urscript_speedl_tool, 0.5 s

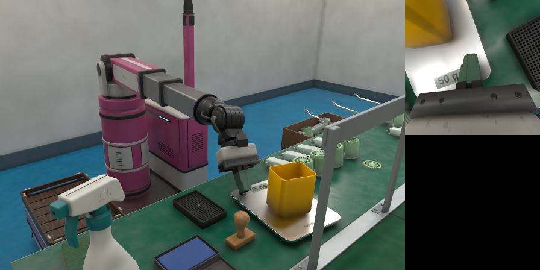R 104 439 725, 20 75 -62, -95 0 -31, 0. Camera 1230, 0 38 92, 100 0 0

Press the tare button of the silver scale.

speedl(in_tool([0.024, 0.047, -0.021, -0.04, 0.00, 0.05]), a=5)
rq_move(214)
